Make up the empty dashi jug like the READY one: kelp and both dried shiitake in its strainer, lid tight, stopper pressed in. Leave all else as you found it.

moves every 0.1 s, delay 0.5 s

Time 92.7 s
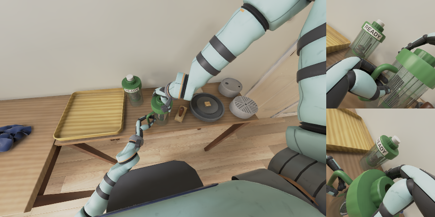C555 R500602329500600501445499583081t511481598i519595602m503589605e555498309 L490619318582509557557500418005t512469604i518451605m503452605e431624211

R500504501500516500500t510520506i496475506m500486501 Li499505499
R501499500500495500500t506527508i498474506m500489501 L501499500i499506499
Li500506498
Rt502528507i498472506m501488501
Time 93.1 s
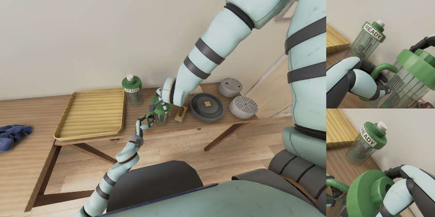C555 R500602329500600501477499597081t507480598i520594602m504589605e546496307 L490619318582509556557500418006t512469604i518449606m503452605e431624211

Rt500530507
Rt499532507i498471505m501487500
R500499499500500500500
Rt499533507i498470506m501486501 Li500500501
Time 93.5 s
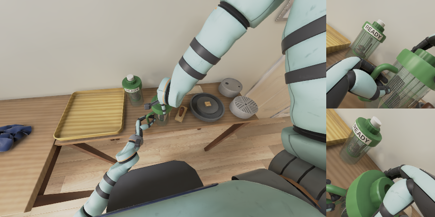C555 R500601329500600501478499598081t511480598i519593603m503589605e546496307 L490619318582509556557500418004t512469604i517453605m503452605e431624211

Rt499534506i497471505m501485500 Li500499501
Rt499535506i497469505
Rt499536506i497467505m502484500 Li500499500
R500499499500500500500
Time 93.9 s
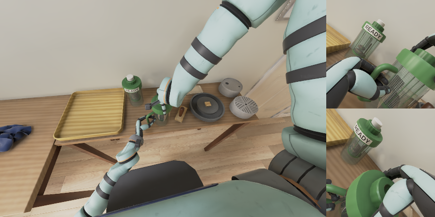C555 R500601329500600501478499598081t510481599i520592603m503589605e546496307 L490619318582509556557500418003t512469604i518455604m503452605e431624211

hold
R501499499t500535506m501482501
hold
R500499499500500500500
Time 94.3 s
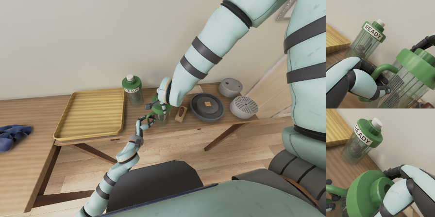C555 R500601329500600501478499598081t508482599i521593603m503590605e546496306 L490619318582509556557500418004t512469604i518453605m503452605e431624211

hold
hold
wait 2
Rt501520506i498484504m501490501
Rt501500500i500500501m500499500
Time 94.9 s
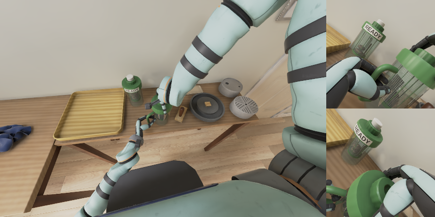C555 R500601329500600500478500598081t507482599i521592603m504591605e546496306 L490619318582509557557500418004t512469604i518453605m503452605e431624211

Rt500499499i500500499m500501499
Rt500499499i500499500m500501499
Rt500499499i500499500m500502499
Rt500499499i500502499m500503499
Rt502496497i499508494m500509494
Rt503492494i497509491m500511492
Rt503495496i496510489
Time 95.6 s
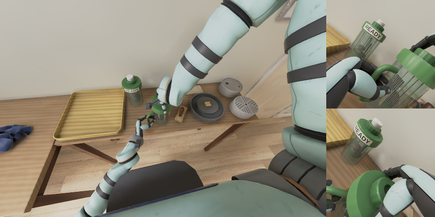C555 R500601329500600500478499598081t507479598i521597601m504592604e546496306 L490619317582509557557500418004t512469604i518453605m503452605e431624211

Rt504499499i497504494
Rt502502501i499500499
Rt502502502i500498503
Rt501501501
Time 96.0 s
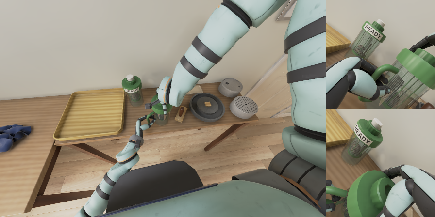C555 R500601329500600500478500598081t508474595i520602598m504600599e546496306 L490619317582509557557500418004t512469604i518453605m503452605e431624211

hold
R501493499501501500500i500499501
R501484499e511495497
R501477498e522495498
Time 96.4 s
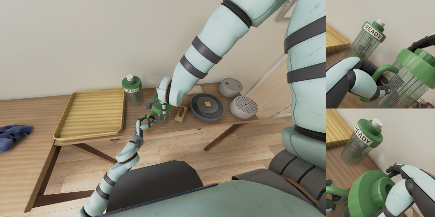C555 R500601329500600500478500598081t512474594i518605593m504605596e546496306 L490619318582509557557500418004t512469604i518453605m503452605e431624211

R501473498e522493495
R501477499e515492493
Re506496497
R499497499
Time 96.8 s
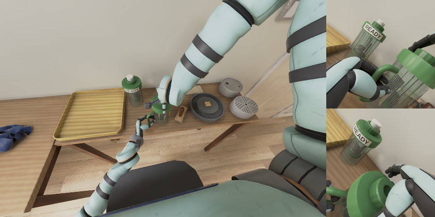C555 R500598329500600501479499598081t512474594i518604595m504605596e548494305 L490619318582509557557500418004t512469604i518453605m503452605e431624211

hold
hold
hold
R505494507500496499500t500503501i500496502m500497502
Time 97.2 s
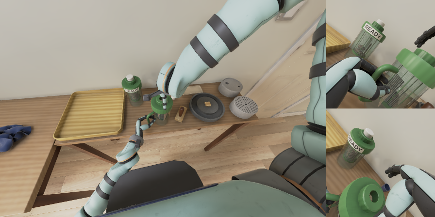C555 R500590329500600501479499598081t513474594i518604595m504605596e555491303 L490619318582509557557500418004t512469604i518453605m503452605e431624211

R510490516500491499500t500507505i500491506m500491506e533509505
R515497527500486500500t500511507i500488508m500488508e546522512
R520507536500483501500i500489507m500488507e548530514
R522514539500482500500t500507503i500487505m500488504e543534513
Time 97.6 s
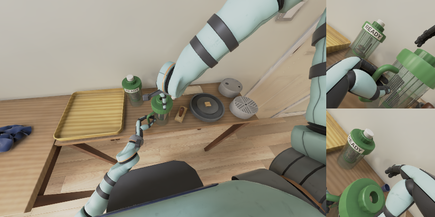C555 R500590329500600501479499598081t513474594i518604595m504605596e555491303 L490619318582509557557500418004t512469604i518453605m503452605e431624211

R521518538500482500500t500508503i500486503m500488502e535535511
R520522536500482500500t500511503m500489500e523532510
R518525533501481500500t500512502i500491500m500488500e513529510 L499498498
R516529530501481500500t500508501i500489500m500488500e509531511
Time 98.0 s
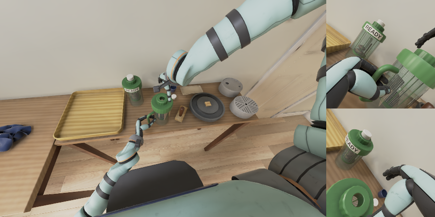C555 R506589340500600501460500592081t512483600i518594602m504594603e572499307 L490619318582509557557500418004t512469604i518453605m503452605e431624211

R515534528500481500500t500504500i500489500m500489500e507536512
R512537524501481500500t500507500i500494500m500495500e507544513
R509540518501482500500t500512500i500497500m500496500e512555509
R506538510501484499500t500507501i500496500e510555506
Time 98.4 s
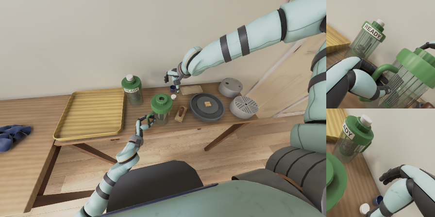C555 R514600356500600500437500577072t512495604i517579605m504579605e583513312 L490619317582509557557500418004t512469604i518453605m503452605e431624210

R503532503501486500500t501518499i500487499m500493499e505545503
R501518499501491500500t500503500i501500500m500499500e502527501
Rt501510499i500496500m500497500
Rt500496500i500506501m500503501
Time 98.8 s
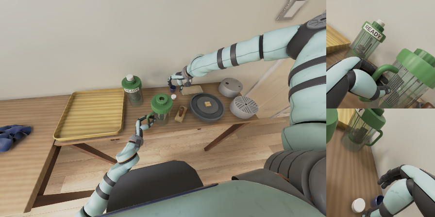C555 R520617367500600499418500557053t512504604i517569605m504570605e587532316 L490619317582509557557500418004t512469604i518453605m503452605e431624210

Ri500504500
R499498499
hold
R498498500
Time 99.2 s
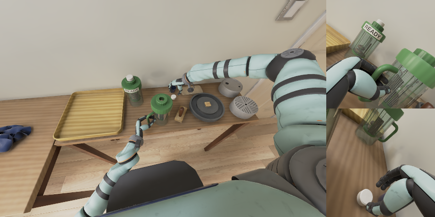C555 R521626369500600500411500546038t513514604i518564605m504566605e588544317 L490619317582509557557500418004t512469604i518453605m503452605e431624210

hold
R498498499
hold
hold
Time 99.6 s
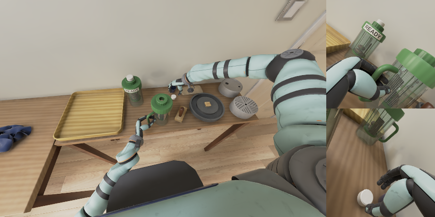C555 R521626369500600500411500546044t513511604i518568605m504568606e588544317 L490619317582509557557500418004t512469604i518453605m503452605e431624210

hold
R500508498
R499517497
R499519498
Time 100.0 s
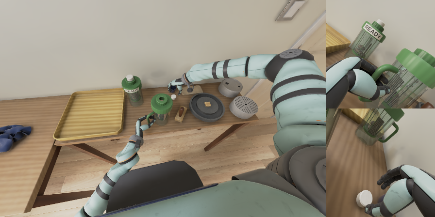C555 R520626369500600500411500546045t513511604i518568605m504568606e588544317 L490619317582509557557500418004t512469604i518453605m503452605e431624210

R500516499500500500500
R500509499
hold
R499499498
hold
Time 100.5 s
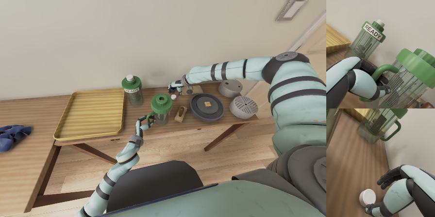C555 R520631369500600500411500546045t513511604i518568605m504568606e587549318 L490619317582509557557500418004t512469604i518453605m503452605e431624210

Rt500504500i500497500m500497500
R500498499t500509500i500491500m500491500
Rt500509500i500490500m500491500
Rt500505500i500497500m500499500
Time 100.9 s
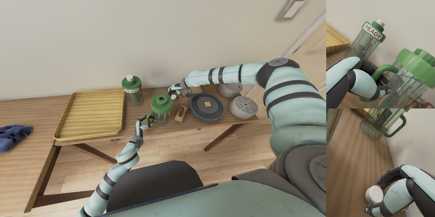C555 R520635369500600500411500546045t513511604i518568605m504568606e586551318 L490619317582509557557500418004t512469604i518453605m503452605e431624210

Rt500499500i500499500m500498500
Rt500504499i500497499m500497499
Rt501510498i500492499m500494499
Rt501516496i500490498m500494498
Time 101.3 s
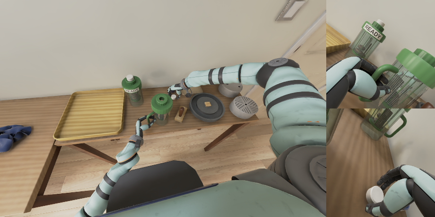C555 R520635368500600500411500546034t513516604i518563605m504563606e586551318 L490619317582509557557500418004t512469604i518453605m503452605e431624210

R499496499
R499484498t501516496i499490497m500494498
R499470497
R497459493e506471497
